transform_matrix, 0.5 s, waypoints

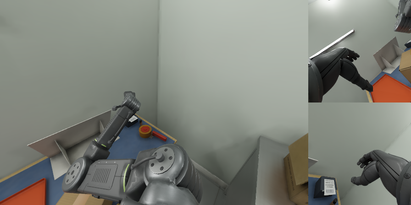R 400 -614 1224, 34 -51 -79, 39 -68 61, 38, tips 13 14 105, 18 65 106, 3 65 106, -10 65 102, -23 67 92. L 429 141 1142, 50 -59 -63, -42 48 -77, 81, tips 13 11 103, 18 -89 104, 3 -90 105, -11 -90 102, -24 -88 86. Base. Head -74 29. Camera 79 -98 1545, 24 -84 -49, -96 -27 0
right matrix: 0.854 0.394 0.338 0.400 0.519 -0.683 -0.514 -0.614 0.029 0.615 -0.788 1.224; gripper: 0.038; thumb: 0.013 0.014 0.105; index: 0.018 0.065 0.106; middle: 0.003 0.065 0.106; ring: -0.010 0.065 0.102; little: -0.023 0.067 0.092
left matrix: -0.761 -0.417 0.496 0.429 -0.648 0.475 -0.595 0.141 0.012 -0.775 -0.632 1.142; gripper: 0.081; thumb: 0.013 0.011 0.103; index: 0.018 -0.089 0.104; middle: 0.003 -0.090 0.105; ring: -0.011 -0.090 0.102; little: -0.024 -0.088 0.086
base: 0.000 0.000 0.000
head: -1.295 0.509

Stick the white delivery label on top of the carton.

right matrix: 0.854 0.394 0.339 0.399 0.519 -0.678 -0.520 -0.604 0.025 0.620 -0.784 1.230; gripper: 0.039; little: -0.023 0.066 0.091
left matrix: -0.761 -0.417 0.497 0.429 -0.648 0.469 -0.600 0.151 0.017 -0.779 -0.627 1.142; gripper: 0.080; thumb: 0.013 0.011 0.104; index: 0.018 -0.088 0.104; ring: -0.010 -0.090 0.102
base: -0.001 -0.018 -0.021
